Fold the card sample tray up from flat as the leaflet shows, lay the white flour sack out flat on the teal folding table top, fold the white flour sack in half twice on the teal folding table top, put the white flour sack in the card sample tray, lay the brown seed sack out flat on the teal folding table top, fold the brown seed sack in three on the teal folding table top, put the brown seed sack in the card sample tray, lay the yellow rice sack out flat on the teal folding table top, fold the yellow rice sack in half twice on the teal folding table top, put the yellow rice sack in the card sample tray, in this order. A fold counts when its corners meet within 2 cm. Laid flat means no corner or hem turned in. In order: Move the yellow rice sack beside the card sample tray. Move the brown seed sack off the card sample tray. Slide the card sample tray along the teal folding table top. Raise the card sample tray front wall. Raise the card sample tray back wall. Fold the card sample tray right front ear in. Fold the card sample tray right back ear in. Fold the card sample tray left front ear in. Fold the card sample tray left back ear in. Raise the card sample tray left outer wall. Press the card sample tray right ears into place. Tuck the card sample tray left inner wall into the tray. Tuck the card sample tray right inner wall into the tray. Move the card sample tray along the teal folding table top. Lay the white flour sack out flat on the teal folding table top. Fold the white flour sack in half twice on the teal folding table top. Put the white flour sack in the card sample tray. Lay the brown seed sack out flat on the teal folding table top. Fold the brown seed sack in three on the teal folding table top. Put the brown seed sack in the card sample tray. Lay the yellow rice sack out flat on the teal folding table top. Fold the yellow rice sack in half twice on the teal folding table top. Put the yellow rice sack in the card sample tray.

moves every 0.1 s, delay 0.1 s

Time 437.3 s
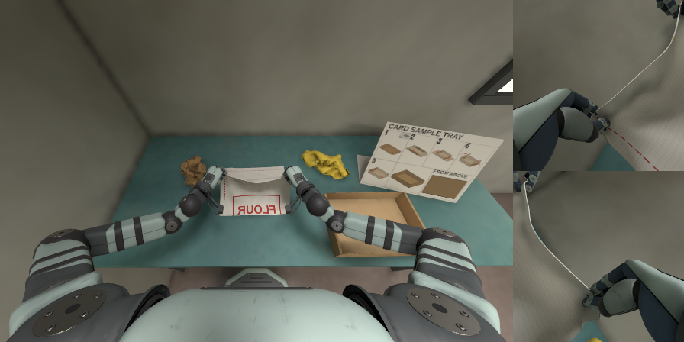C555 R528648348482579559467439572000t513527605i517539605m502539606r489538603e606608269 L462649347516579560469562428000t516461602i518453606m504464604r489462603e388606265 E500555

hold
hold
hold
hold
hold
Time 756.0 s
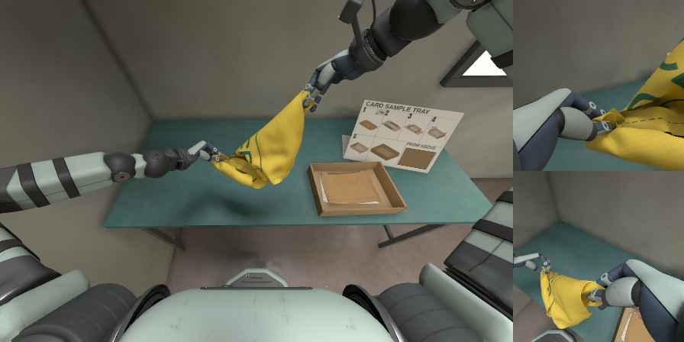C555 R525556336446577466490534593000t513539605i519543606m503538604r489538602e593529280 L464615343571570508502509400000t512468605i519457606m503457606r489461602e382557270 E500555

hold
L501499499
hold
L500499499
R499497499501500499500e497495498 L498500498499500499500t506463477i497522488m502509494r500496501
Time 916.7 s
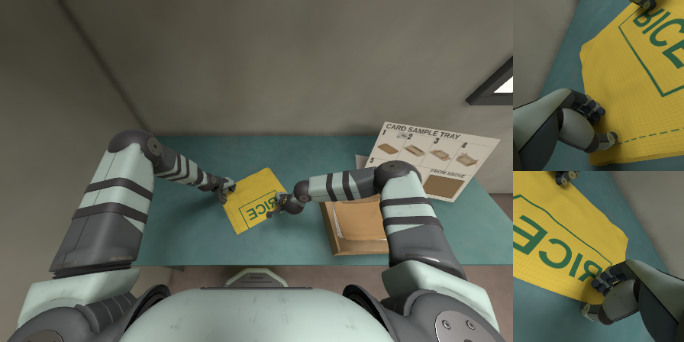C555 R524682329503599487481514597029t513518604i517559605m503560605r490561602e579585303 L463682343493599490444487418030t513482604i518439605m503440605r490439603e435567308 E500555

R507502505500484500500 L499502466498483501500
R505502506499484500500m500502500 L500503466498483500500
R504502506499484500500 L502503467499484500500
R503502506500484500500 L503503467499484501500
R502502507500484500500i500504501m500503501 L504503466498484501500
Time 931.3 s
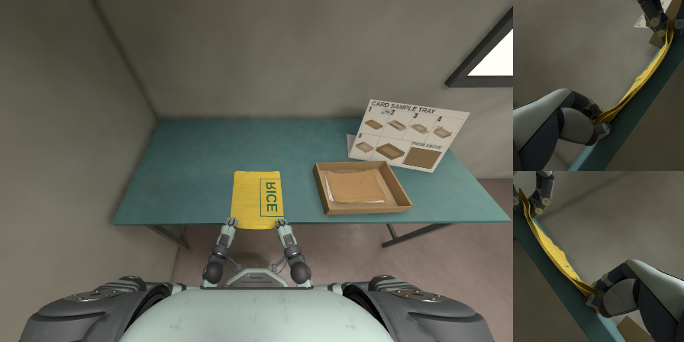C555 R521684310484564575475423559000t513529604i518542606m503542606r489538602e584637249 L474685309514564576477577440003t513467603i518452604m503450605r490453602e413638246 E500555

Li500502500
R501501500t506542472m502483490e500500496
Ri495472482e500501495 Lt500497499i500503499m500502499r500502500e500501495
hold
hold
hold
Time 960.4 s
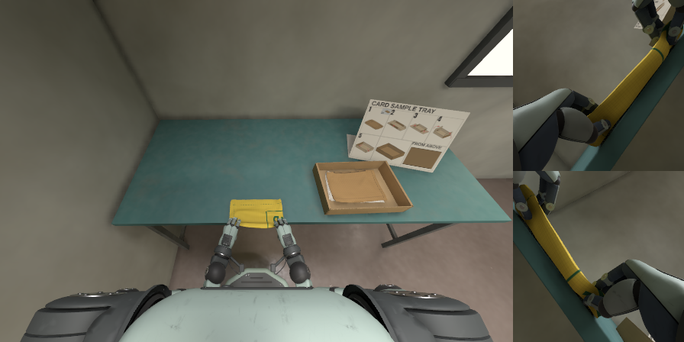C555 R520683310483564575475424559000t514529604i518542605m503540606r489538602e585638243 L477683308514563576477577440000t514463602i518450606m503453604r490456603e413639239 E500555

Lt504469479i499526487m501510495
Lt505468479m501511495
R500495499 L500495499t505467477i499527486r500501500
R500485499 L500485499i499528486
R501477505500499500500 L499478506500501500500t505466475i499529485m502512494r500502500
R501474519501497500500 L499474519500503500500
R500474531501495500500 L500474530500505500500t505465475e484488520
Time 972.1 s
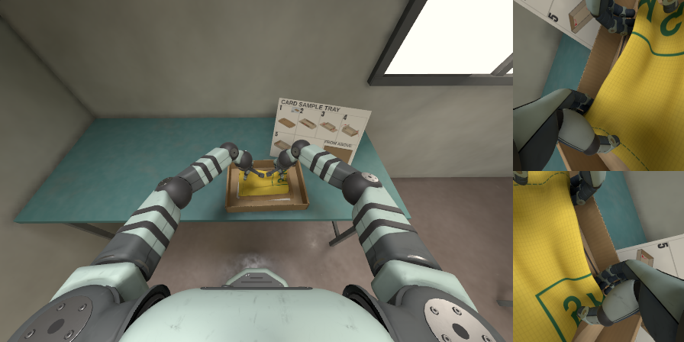C555 R527675368519597484475521594040t513512604i517565605m503566605r489566602e565598303 L484675365481597483478479405041t513487605i518434605m503434605r490434602e442603301 E500555

R501473501506499502500 L498473501507501498500
R503468495508497502500e526495494 L496468497508503497500e475499498
R508466487510494503500 L492465491510506497500e466501494
R513466478511492504500 L487466483511508497500e458500490
R520472472509493504500 L480472475509507497500e454500486
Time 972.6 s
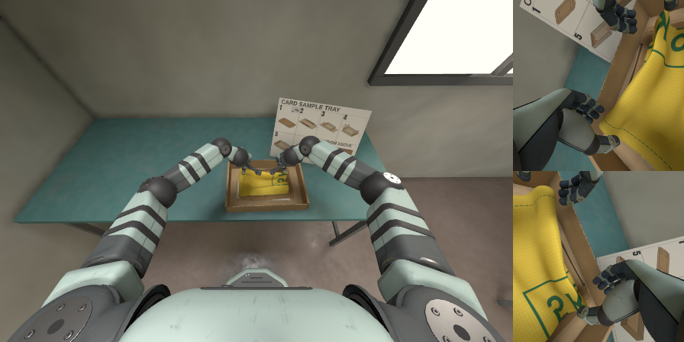C555 R529661367516599497469508595040t513513604i517565605m503566605r489566602e578595300 L482661365485599497473493404041t513487605i518434605m503434605r490434602e430602299 E500555

R528481468506495503500 L472480470506505497500e453501481
R533487467504497502500 L467487467504503498500e454500477
R535489467504497501500 L464490466504503498500e455498472
R536490466504497502500 L463490466504503498500e454495468
R536491466504497502500 L464490466504503498500e457492465
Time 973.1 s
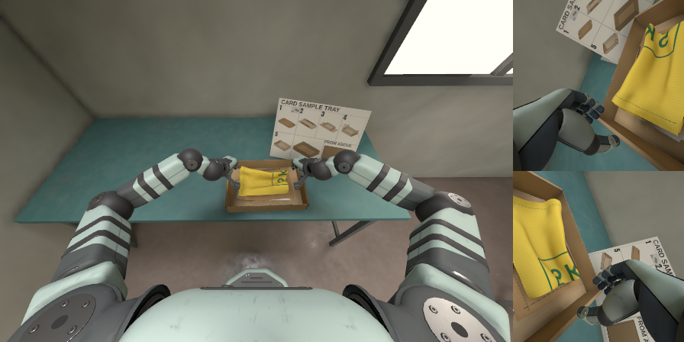C555 R544651352511599511461494592040t513513604i517565605m503566605r489566602e604591284 L467651350489599511464506407041t513487605i518434605m503434605r490434602e404602288 E500555

R536491466503497502500 L464490466503503499500e459489462
R536491467503498502500 L464491466503503499500
R526492475503498501500 L473493474503502499500
R512497488 L487497488
R503500498
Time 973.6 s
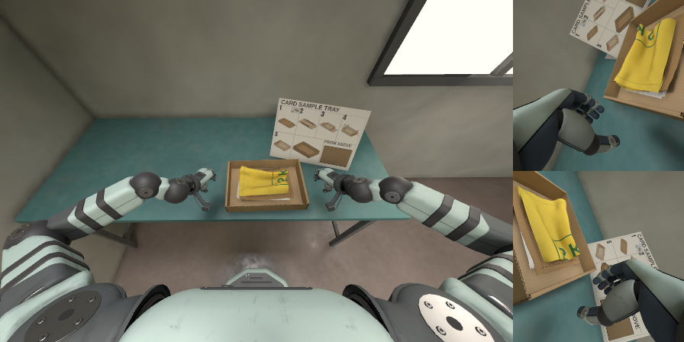C555 R563646336507598518457486589040t513513604i517565605m503566605r489566602e621583260 L449646334492598518460514410041t513487605i518434605m503434605r490434602e383595268 E500555

hold
L500500501
hold
hold
R500497497 L499498497
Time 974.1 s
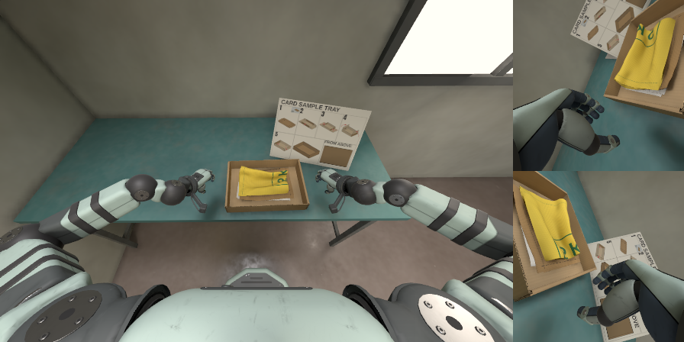C555 R563646335507598518456486589040t513513604i517565605m503566605r489566602e621583258 L448646333493598518460514410041t513487605i518434605m503434605r490434602e382595266 E500555

R500498498
hold
hold
hold
R485502509497503500500t500501500i500499500m500499500r500499500 L516502511498498500500t500498500i500501500m500501500r500501500
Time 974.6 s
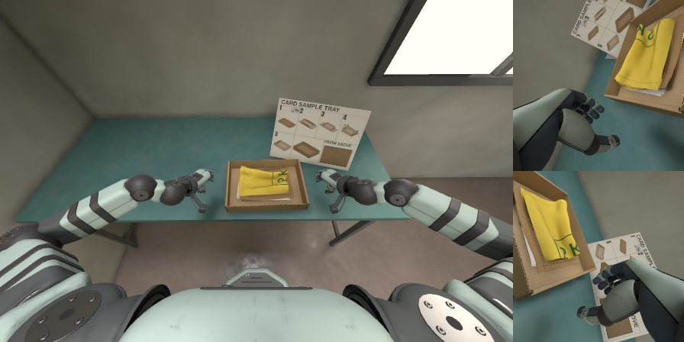C555 R563646335507598518456486589040t513513604i517565605m503566605r489566602e621582258 L448646333493598518460514410041t513487605i518434605m503434605r490434602e382594266 E500555

R470505519495506500500t500503500r500498500 L531505525497496500500t500497500r500502500
R465507526494507499500t501511499i500494500m500497500 L538507533496496500500t500491499i500504500m500503500e542517545
R465507525494507498500t500501500i500499500m500500501 L537507533496495500500t500499500i500501500m500501500e545514540
R464505522494507498500t500499500m500499500 L537506529496495500500i500501500e546509536
R465505520494507499500 L536505527497496501500e546504532
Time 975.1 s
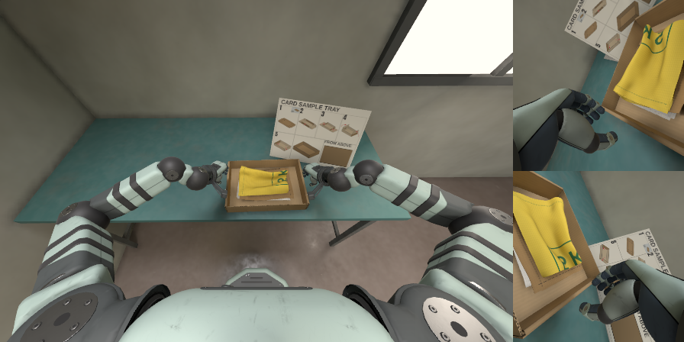C555 R549649344509599509465495594031t513519604i517562605m503564605r489564602e609588278 L463649345492599512466508406033t513482604i518436605m503437605r490436602e398601283 E500555

R465505521494507499500 L536504527497496501500e547501528
R466506522494507498500 L536505528497495500500e548499524
R469508523495506498500 L532508529497495500500e544497519
R474511522496506499500 L526511527497496500500e540495515
R483515521 L516515524e529498509
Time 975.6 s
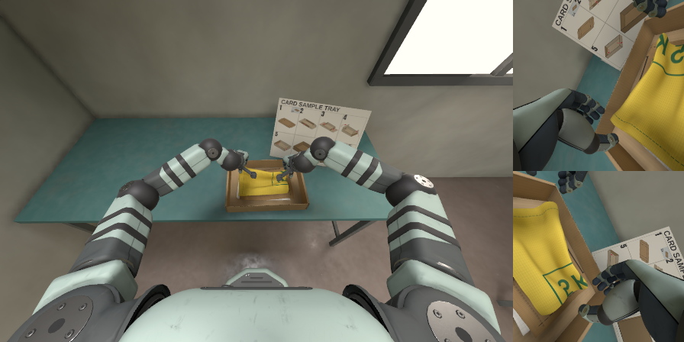C555 R531653356512599496478507597036t513515604i517564605m503564605r489564602e586591298 L482653362490599504474501403036t513484604i518436605m503436605r490436602e423601298 E500555

R492519519 L507519521
R497520514500500500500 L502521515501500500500
R499519509 L500520509
R500518504 L499519503
R499517500 L499517500
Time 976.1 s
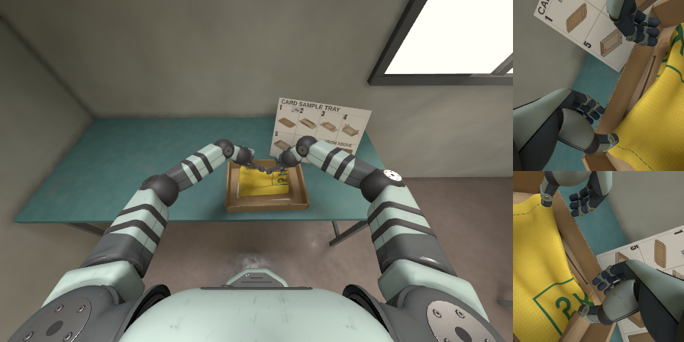C555 R526663365512599493481509598036t513515604i517564605m503564605r489564602e575594302 L487664372490599502476500403036t513484604i518436605m503436605r490436602e434601301 E500555

R500517498e496511497 L500516499
R500517498e495512497 L499516499
R500516499 L500516498
R499515499 L499516498
R499509499 L499510499
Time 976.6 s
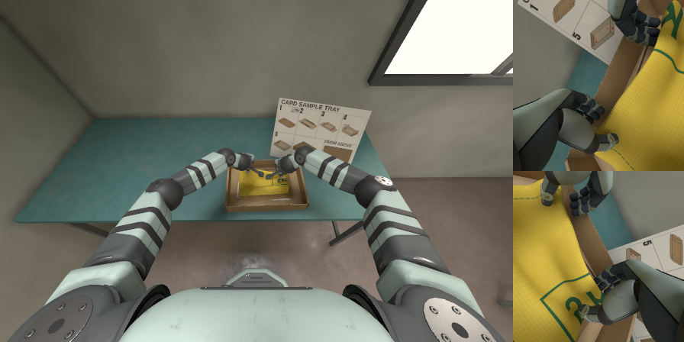C555 R526673366512599493481509598036t513515604i517564605m503564605r489564602e573599301 L486673373490599503476500403036t513484604i518436605m503437605r490436602e436604300 E500555

hold
hold
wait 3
R500500500 L500499500
hold
hold
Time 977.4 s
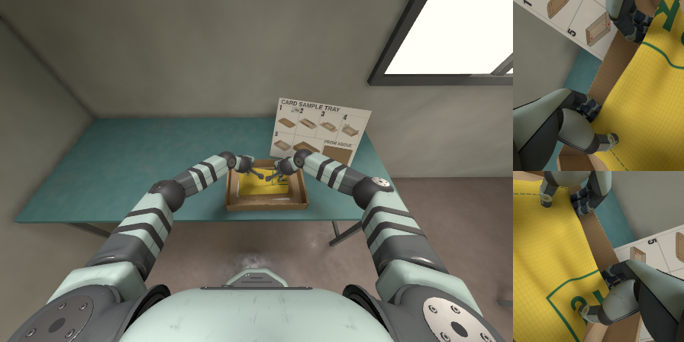C555 R526675366512599493481509598036t513515604i517564605m503564605r489564602e573600301 L486676373490599503476500403036t513484604i518436605m503437605r490436602e437605300 E500555

hold
Rt500503500i500496500m500497500r500496500 Lt500497500i500504500m500504500r500503500
Rt500505500i500495500m500495500r500495500 Lt500495500i500505500m500505500r500505500
Ri500495500r500495500 Li500505500m500505500r500505500
Rt500504500i500495500m500495500r500495500 Lt500496500i500505500m500505500r500505500
Rt500504500i500495500m500495500r500495500 Lt500496500i500505500m500505500r500505500
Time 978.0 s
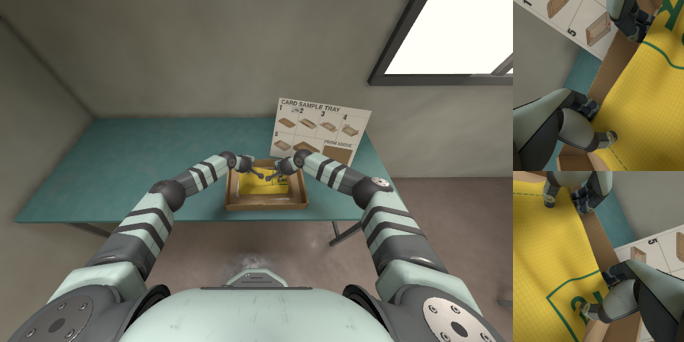C555 R526676366512599493481509598027t513520604i517559605m503559605r489559602e573600300 L486676373490599503476500403026t513480605i518441605m503442605r490441602e437605300 E500555

Rt500504500i500495500m500495500r500494500 Lt500496500i500505500m500505500r500505500
Rt500504500i500494500m500495500r500494500 Lt500495500i500505500m500505500r500505500
Rt500504500i500494500m500495500r500494500 Lt500495500i500505500m500505500r500505500
Rt500504500i500494500m500495500r500494500 Lt500495500i500505500m500505500r500505500
Rt500504500i500494500m500495500r500494500 Lt500495500i500506500m500506500r500505500
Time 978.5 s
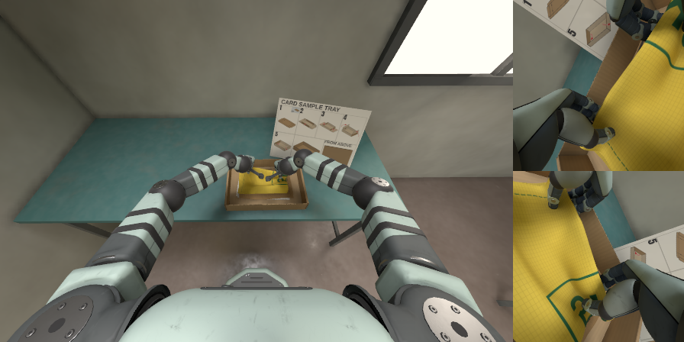C555 R526676366512599493481509598013t513525605i517550606m503551605r489550602e573600300 L486676373490599503476500403013t513474605i518449606m503449606r490449602e437605300 E500555

Rt500505500i500494500m500495500r500494500 Lt500495500i500506500m500506500r500505500
Rt500505500i500494499m500495500r500494500 Lt500494500i500506500m500506500r500505500
Rt500505500i500493499m500495500r500494500 Lt500493499i500507499m500506499r500505500
Rt500506500m500495500r500494499 Lt500491499i500508498m500507499r500505500
R500499499t500507499i500494498m500494499 Lt501488496i499508497m500504498r500506500
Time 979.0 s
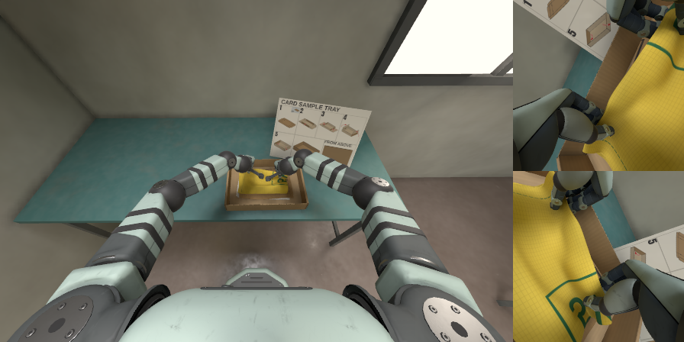C555 R526675366512599493481509598003t513529605i518544606m503545606r489541603e573600301 L487676373490599503476500403004t513472606i518455606m503456606r489456602e437605300 E500555

Rt500503499m500493499 Lt503470487i497517492m501509495
Rt501514495i499493497m500495497 Lt506456474i496525486m502513492
Rt503531486i498484493m501491495 Lt507454469i496527484m502515491
Rt506544473i497475486m502487491
Rt507545470i497472484m502485491
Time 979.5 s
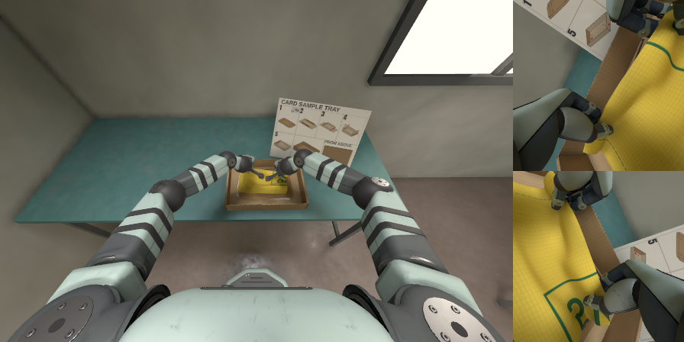C555 R526675366512599493481509598001t513530605i518543606m503543606r489539602e573600300 L487676373490599503476500403000t512470605i518458605m503457606r489461603e437605300 E500555

hold
Ri497474484
R499500502t508545469
R500501501500500500500i497473484m502484490
Rt508544470
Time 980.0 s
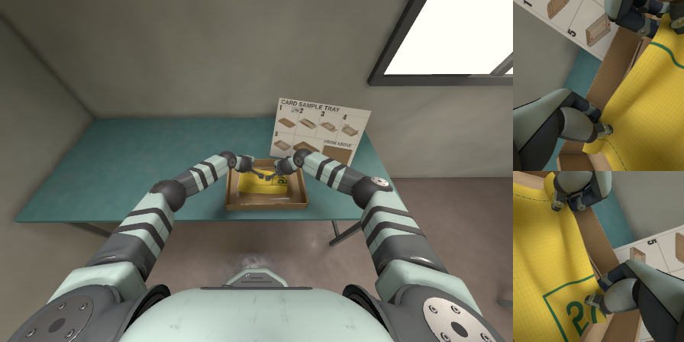C555 R526675367512599494481509598000t512532605i518543606m502545607r489538602e572600301 L487676373490599503476500403000t512470605i518458606m503457606r489461603e438605300 E500555

hold
hold
hold
hold
R500499499
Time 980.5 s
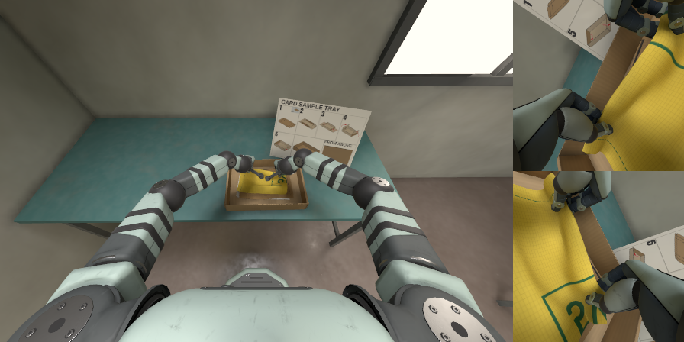C555 R526675366512599494481508598000t512533604i518544606m503546607r489538602e573600301 L486676373490599503476500403000t512470605i518458606m503457606r489461603e437605300 E500555

hold
hold
R500492498 L499492497
R500482496 L499482496
R500476494 L499476495
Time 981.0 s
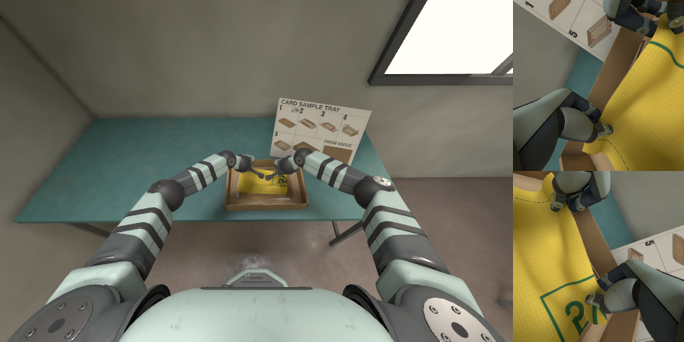C555 R526673366512599494481508598000t512533604i518544606m503546607r489538602e573599300 L486674372490599503476500403000t512470605i518458606m503457606r489461603e436605300 E500555

R500475494 L499475494
R501476492501499500500 L500475490501501500500
R501477489503497500500 L499476485502502500500
R501477487505495500500e517496494 L498477479502502500500e484500496
R501478484506493500500e520498491 L497478475503503501500e483502495
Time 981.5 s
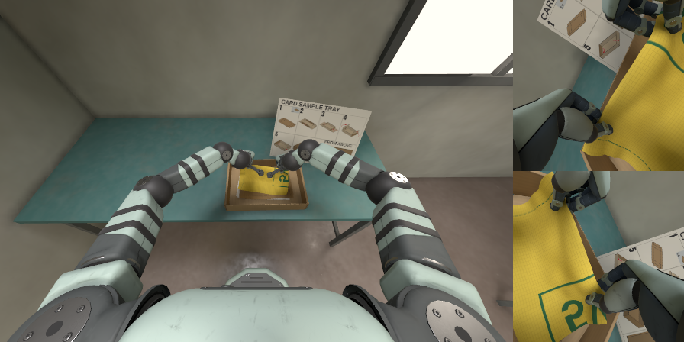C555 R526660362512599498478505597000t512533604i518544606m503546607r489538602e579594300 L486661367490599505474502404000t512470605i518458606m503457606r489461603e430601300 E500555

R502479482507493501500 L497478473504504501500e483501495
R503480482507493501500 L498478474504503500500
R502481482507493501500 L497480475504503500500
R503482481506494501500 L497481475504503500500
R503481479506496501500 L497481475504504499500
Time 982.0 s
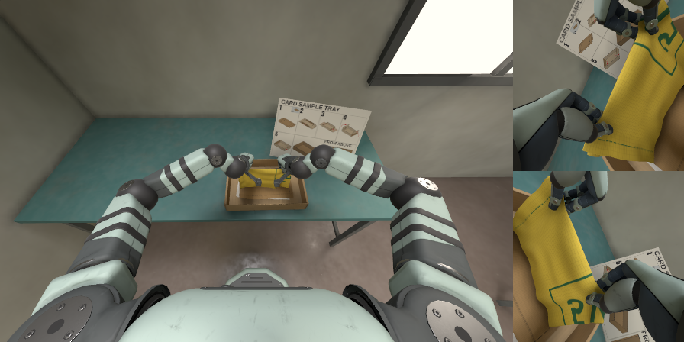C555 R526648354509599513465491593000t511533604i518544606m503547607r489538602e590591295 L486649354491599514468510406000t512470605i518458606m503457606r489461603e421601298 E500555

R503481478506497502500 L497481475505504498500e488501494
R502481477506496502500 L497482475505503498500e490502494
R503482476506496502500 L497483475505503499500e490498497
R503487482504498502500 L497487482504503499500e492493499
R503494491 L497494492
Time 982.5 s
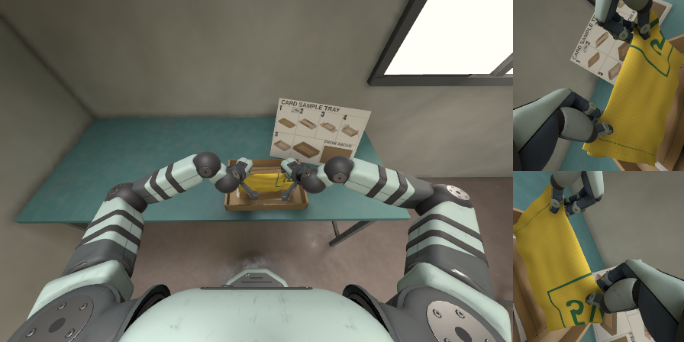C555 R527639343504597524459480589000t511533604i518545606m503547607r489538602e600589289 L486640342495597524462520410000t513469605i518457606m503457606r489461603e415601295 E500555

R502499499500500499500
hold
hold
L498500498
hold
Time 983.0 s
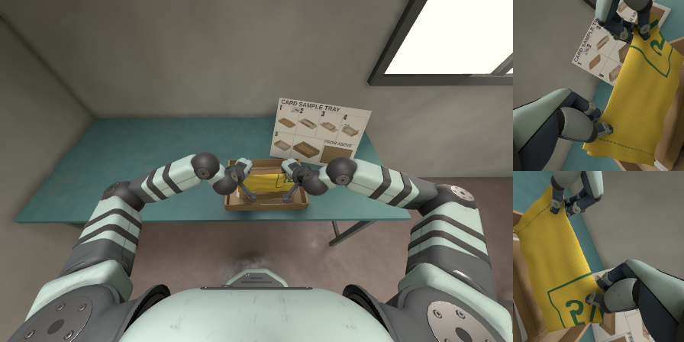C555 R527638342504597525459479589000t511533604i518545606m503546607r489538602e601588288 L486638341496597524462521410000t513469605i518457606m503457606r489461603e414600295 E500555

L498500499
hold
hold
hold
hold
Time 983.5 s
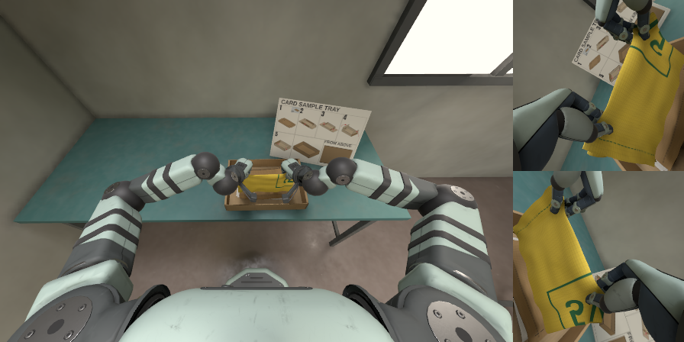C555 R527638342504597525459479589000t511533604i518545606m503547607r489538602e601588288 L486638341496597524462521410000t513469605i518457606m503457606r489461603e414600296 E500555

hold
hold
hold
hold
hold
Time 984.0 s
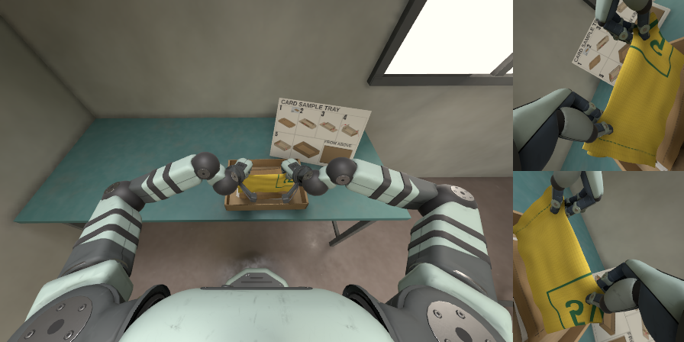C555 R527638342504597525459479589000t511533604i518545606m503547607r489538602e601588288 L486638341496597525462521410000t513469605i518457606m503457606r489461603e414600296 E500555

hold
hold
hold
hold
hold
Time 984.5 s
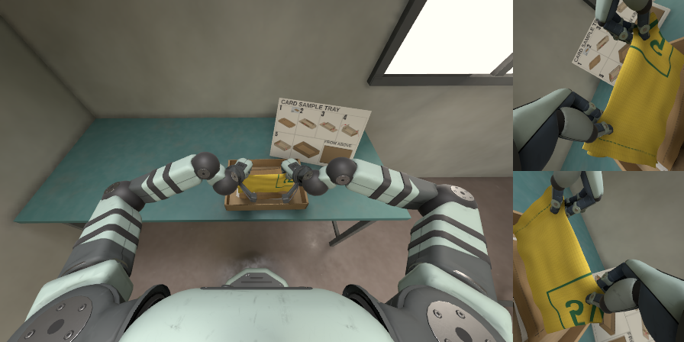C555 R527638342504597525459479589000t511533604i518545606m503546607r489538602e601588288 L486638341496597525462521410000t513469605i518457606m503457606r489461603e414600296 E500555

hold
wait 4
R502499515499501501500 L497499513500499499500
R502499530499501502500 L497498528499499498500
R502498537499501502500e493501506 L496498535499499498500
R502498537499501502500e491503507 L496498535499499498500
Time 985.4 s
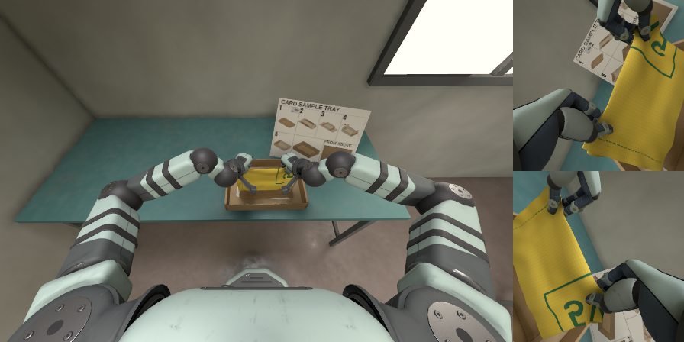C555 R527637350502597524460479589000t511533604i518545606m503547607r489538602e600588290 L486638349498597524463521410000t513469605i518457606m503457606r489461603e413599296 E500555

R502499534499501503500 L496499533499499497500
R502500531499501503500 L496499531e503498502
R502501528 L496500527500500499500e506500503
R502502525 L497503524
R502504522 L498504522
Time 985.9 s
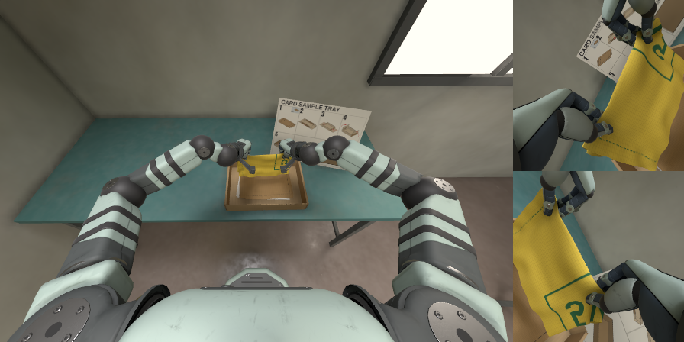C555 R526637367498598522461479590000t511533604i518545606m503547607r489538602e594588294 L485638365501598522465521409000t513469605i518457606m503457606r489461603e415596297 E500555

R502505520 L497505520
R502507517 L497507517
R502508514501501500500 L497509514501500500500
R502512507502501500500 L498512507502500499500
R502516501502500501500 L498515501502500499500
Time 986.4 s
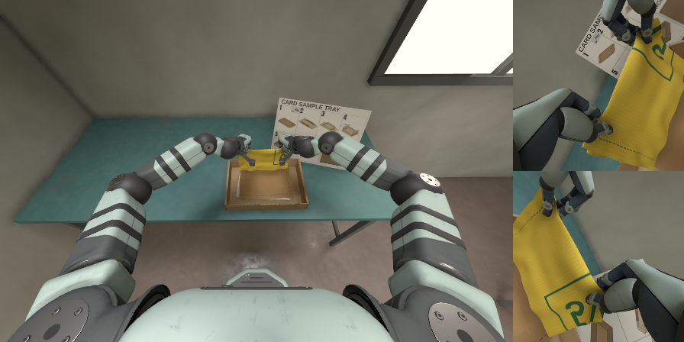C555 R526641376498597522462478590000t511533604i518545606m503547607r489538602e589589296 L485642374501597523465522409000t512469605i518457606m503457606r489461603e418595299 E500555

R502517494502500501500e502514494 L497517494502500499500
R503518488 L497518488e494513492
R502518482501501500500 L498519482501499500500
R502518478 L498519478
R503519477 L497519477
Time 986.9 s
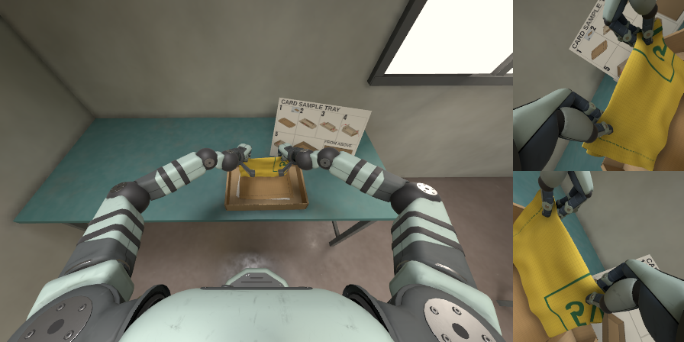C555 R526651370497597525462476589000t511533604i518544606m503547607r489538602e592594293 L485651368502597525465524409000t512469605i518457606m503457606r489461603e416601295 E500555

R502519478 L498519478
R502520479499500500500 L498520479499500500500
R502520479 L497521479498500501500e495511491
R502520479499501499500 L497520479e496511491
R502520478498501499500 L498520479499500501500e496509492
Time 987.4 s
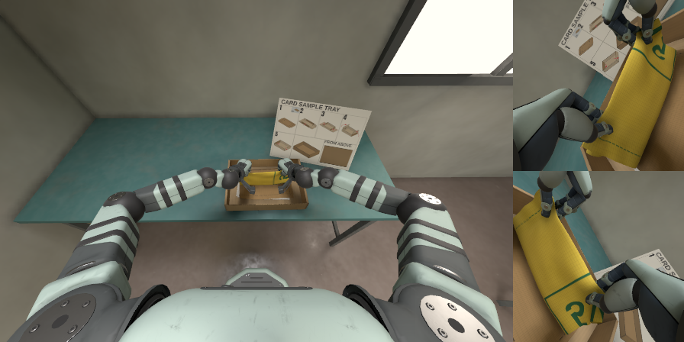C555 R526661359497597524462477589000t511533604i518545606m503547607r489538602e596599288 L485662357502597523465522409000t512469605i518457606m503457606r489461603e412606291 E500555

R502518480498500499500 L497519480498500501500
R503517482498500499500 L498517482498500501500
R503515483498500499500e502508493 L498515483498500501500
R502514483498500498500 L498513483498500501500
R502512484497501498500 L497513484497500501500
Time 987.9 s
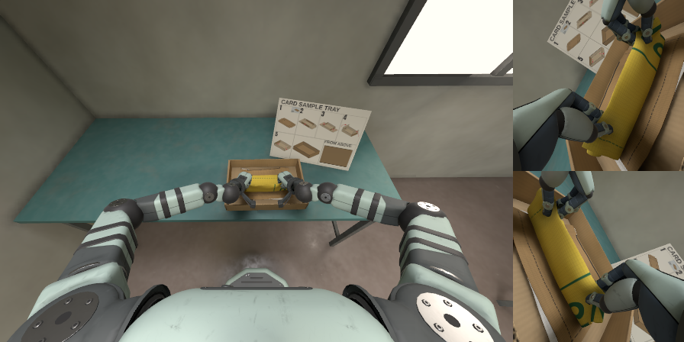C555 R527670348498598520461481590000t511533604i518545606m503547607r489538602e598603284 L486670347501598520464519408000t512469605i518457606m503457606r489461603e410609288 E500555

R502511485 L497512485
R502508490499500499500 L497508490499500501500
hold
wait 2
Rt507539475i497474486m501484491r500502501 Lt506459474i497524487m502512493r500499500
Rt504520490i499490495m500496495r500509501 Lt503477489i499507496m501500497r499490501
